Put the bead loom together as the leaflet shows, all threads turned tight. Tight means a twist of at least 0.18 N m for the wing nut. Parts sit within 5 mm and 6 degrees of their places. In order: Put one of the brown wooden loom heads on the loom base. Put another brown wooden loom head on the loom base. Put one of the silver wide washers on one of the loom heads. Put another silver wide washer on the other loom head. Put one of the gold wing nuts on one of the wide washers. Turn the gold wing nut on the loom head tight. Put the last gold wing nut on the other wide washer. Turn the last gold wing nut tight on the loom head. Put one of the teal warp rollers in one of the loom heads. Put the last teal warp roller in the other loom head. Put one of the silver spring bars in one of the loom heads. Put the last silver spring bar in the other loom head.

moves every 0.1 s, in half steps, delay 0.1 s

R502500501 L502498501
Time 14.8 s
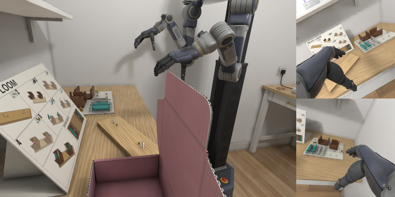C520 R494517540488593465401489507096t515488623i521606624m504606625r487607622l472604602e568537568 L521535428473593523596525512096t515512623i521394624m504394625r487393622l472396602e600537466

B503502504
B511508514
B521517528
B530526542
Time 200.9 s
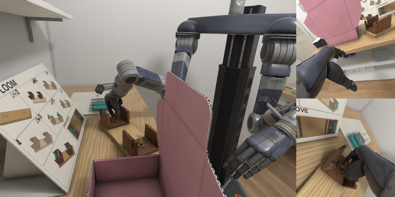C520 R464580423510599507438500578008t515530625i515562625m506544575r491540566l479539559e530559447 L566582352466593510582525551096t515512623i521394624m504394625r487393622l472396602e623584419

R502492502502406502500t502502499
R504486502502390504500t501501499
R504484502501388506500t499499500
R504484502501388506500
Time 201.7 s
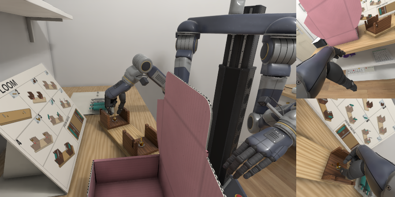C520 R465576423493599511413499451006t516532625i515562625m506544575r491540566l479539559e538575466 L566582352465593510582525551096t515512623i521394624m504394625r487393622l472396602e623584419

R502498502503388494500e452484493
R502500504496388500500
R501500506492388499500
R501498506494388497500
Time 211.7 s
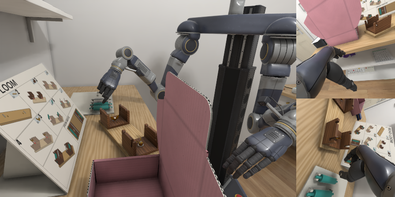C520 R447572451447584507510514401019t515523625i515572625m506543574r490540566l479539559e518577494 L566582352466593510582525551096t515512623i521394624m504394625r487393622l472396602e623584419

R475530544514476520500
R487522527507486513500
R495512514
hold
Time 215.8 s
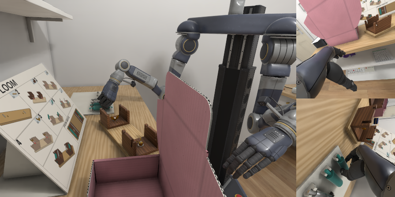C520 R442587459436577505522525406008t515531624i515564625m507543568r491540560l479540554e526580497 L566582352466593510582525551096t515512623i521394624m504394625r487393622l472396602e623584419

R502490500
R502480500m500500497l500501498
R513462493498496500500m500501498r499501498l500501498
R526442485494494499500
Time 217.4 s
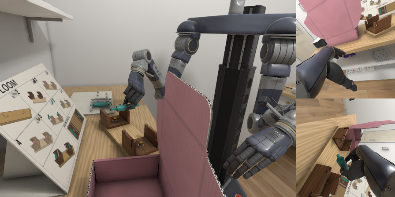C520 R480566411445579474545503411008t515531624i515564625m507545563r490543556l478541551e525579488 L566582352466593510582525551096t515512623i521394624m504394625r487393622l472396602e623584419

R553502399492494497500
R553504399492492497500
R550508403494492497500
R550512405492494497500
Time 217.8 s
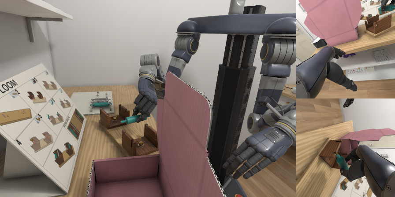C520 R492567388448579469550498413008t515531624i515564625m507545563r490543556l478541551e523576479 L566582352466593510582525551096t515512623i521394624m504394625r487393622l472396602e623584419

R542514422492494497500
R529512449
R515506475
R505502492498498500500
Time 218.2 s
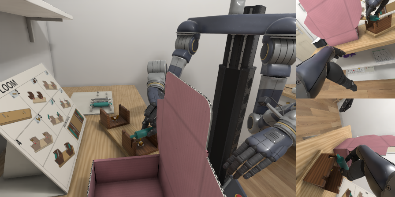C520 R500570373450579465553495415008t515531624i515564625m507545563r490543556l478541551e523574472 L566582352466593510582525551096t515512623i521394624m504394625r487393622l472396602e623584419

hold
hold
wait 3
R498498504
hold
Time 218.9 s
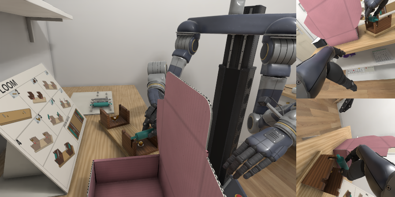C520 R500570372451579464553495416008t515531624i515564625m507545563r490543556l478541551e523573472 L566582352466593510582525551096t515512623i521394624m504394625r487393622l472396602e623584419

hold
R500502504
R498504504
R498508504
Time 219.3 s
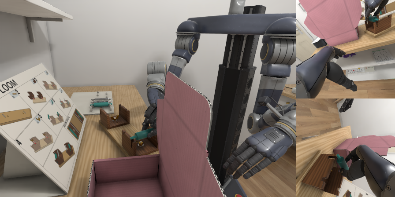C520 R500570372451579464553495416008t515531624i515564625m507545563r490543556l478541551e523574472 L566582352466593510582525551096t515512623i521394624m504394625r487393622l472396602e623584419

R498512504
R498514504
R500514502
R500514502
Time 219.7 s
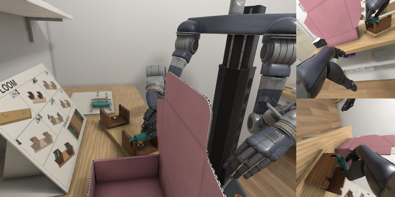C520 R499573373451579464553495416008t515531624i515564625m507545563r490543556l478541551e523574474 L566582352466593510582525551096t515512623i521394624m504394625r487393622l472396602e623584419

R500516502
R500516502
R502514502
R502510502
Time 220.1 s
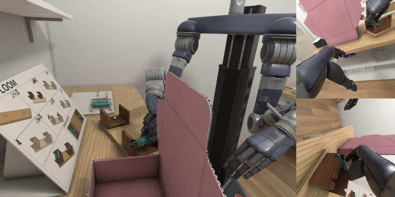C520 R499577373451579464553495416008t515531624i515564625m507545563r490543556l478541551e525576475 L566582352466593510582525551096t515512623i521394624m504394625r487393622l472396602e623584419

R500506502
R500502502
hold
hold
R502500502t501510497i502490497
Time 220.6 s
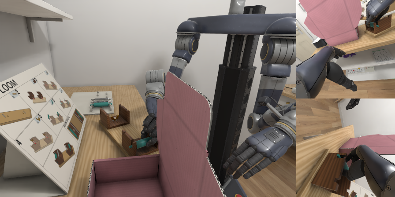C520 R499578373451579464553495416008t515531624i515564625m507545563r490543556l478541551e525576476 L566582352465593510582525551096t515512623i521394624m504394625r487393622l472396602e623584419

Rt501500500i500499500
Rt500498500i500501500
Rt500497500i500502500
hold
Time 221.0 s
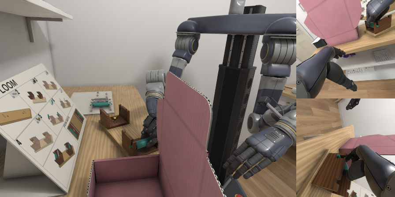C520 R499578373451579464553495416010t515530624i515566625m507545563r490543556l478541551e525576476 L566582352465593510582525551096t515512623i521394624m504394625r487393622l472396602e623584419

Ri500501500
hold
hold
Rt500498500m500499504r500498504l500500502
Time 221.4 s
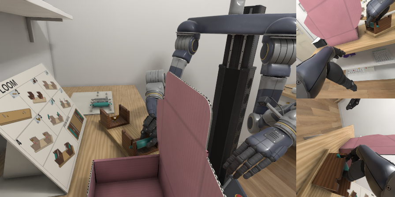C520 R499578373451579464553495416013t515528624i515567625m507545563r490543556l478541551e525576476 L566582352466593510582525551096t515512623i521394624m504394625r487393622l472396602e623584419

Rt500496500i500501500m500498507l500499503
R500492502t500495500i499503500m500498507r500498507l501498506
R500482502m500500506
R497470508i500502500m499500505l500500503
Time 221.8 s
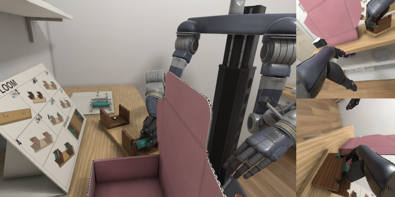C520 R499578373451579464553495416016t515525624i515569625m507543569r490541560l478540555e525576476 L566582352466593510582525551096t515512623i521394624m504394625r487393622l472396602e623584419

R490460517500502500500m500500502r500500502l500500502
R474466538500506500500m500500502r500500502l500500502
R455480562502510500500t500500501r500500502
R444492579502512500500
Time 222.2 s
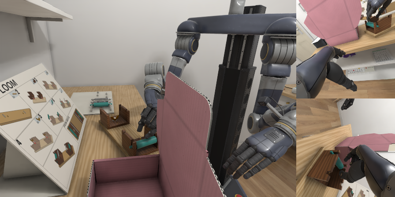C520 R495571378449579465551495414019t515523624i515571625m507543573r490541565l479539559e523575477 L566582352465593510582525551096t515512623i521394624m504394625r487393622l472396602e623584419

R439496586502512500500r500500501
R439500588502512502500
R439504588502510502500
R440506590502510500500
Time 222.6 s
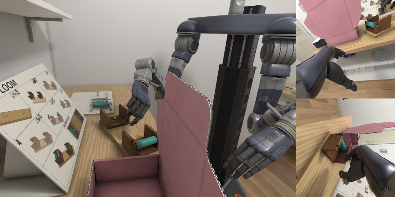C520 R483570395446579470544496410019t515523625i515571625m507543574r490540566l479539559e525578483 L566582352465593510582525551096t515512623i521394624m504394625r487393622l472396602e623584419

R442504593502510500500
R444504593502510502500
R446506593502510502500
R448508595502508500500
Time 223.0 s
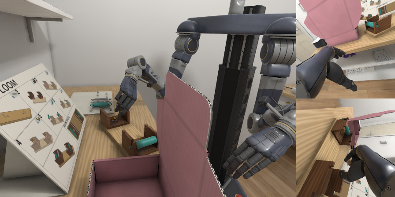C520 R469571415444579475537497407019t515523625i515571625m507543574r490540566l479539559e527580490 L566582352466593510582525551096t515512623i521394624m504394625r487393622l472396602e623584419

R448508597502508500500
R448508597502508500500
R448508597502508500500
R448508597502508500500
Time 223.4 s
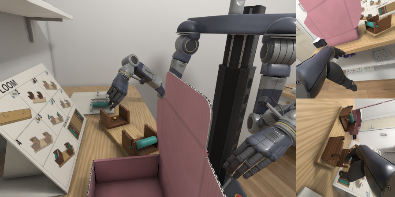C520 R458573436442579479532498405019t515523625i515571625m507543574r490540566l479539559e528581494 L566582352466593510582525551096t515512623i521394624m504394625r487393622l472396602e623584419

R450510597502508500500
R450512597502508502500
R450514595502508502500
R460514578502506500500
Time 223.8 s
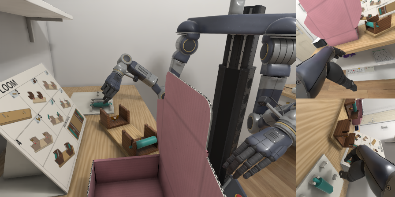C520 R446576458440578483526499403019t515523625i515571625m507543574r490540566l479539559e525580498 L566582352466593510582525551096t515512623i521394624m504394625r487393622l472396602e623584419

R472510553502504500500
R487506529502504500500
hold
hold
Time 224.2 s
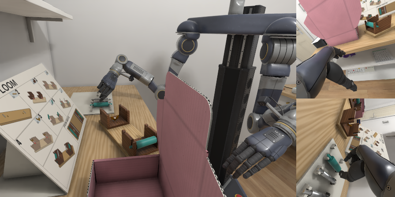C520 R439578471440579486523500403019t515523625i515571625m507543574r490540566l479539559e522579500 L566582352466593510582525551096t515512623i521394624m504394625r487393622l472396602e623584419

hold
hold
hold
R502498498
hold
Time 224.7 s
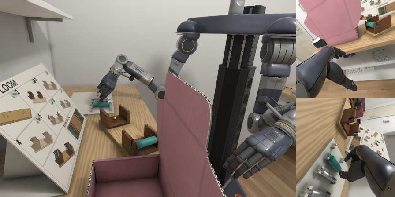C520 R439578471440579486522500403019t515523625i515571625m507543574r490540566l479539559e523579500 L566582352466593510582525551096t515512623i521394624m504394625r487393622l472396602e623584419

hold
R502504500
R502510500
R502520498
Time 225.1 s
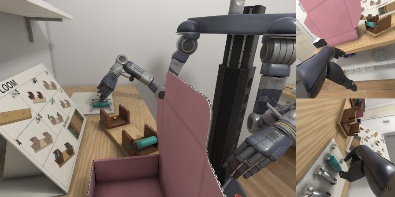C520 R439579470440579486522500403019t515523625i515571625m507543574r490540566l479539559e523579500 L566582352466593510582525551096t515512623i521394624m504394625r487393622l472396602e623584419

R500528498
R502528498
R502524500
R502516500
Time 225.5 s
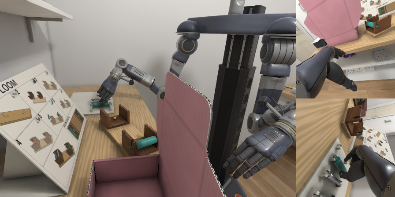C520 R439586470440579486522500403019t515523625i515571625m507543574r490540566l479539559e526580500 L566582352466593510582525551096t515512623i521394624m504394625r487393622l472396602e623584419

R502508502
hold
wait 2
Rt501506500i500496500
hold
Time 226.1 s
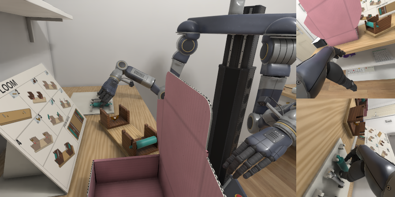C520 R439587470440579486522500403019t515523625i515571625m507543574r490540566l479539559e527580500 L566582352466593510582525551096t515512623i521394624m504394625r487393622l472396602e623584419

Rt500506500i500496500
Rt500505500i500496500
Rt500505500i500496500
Rt500500499i500495500
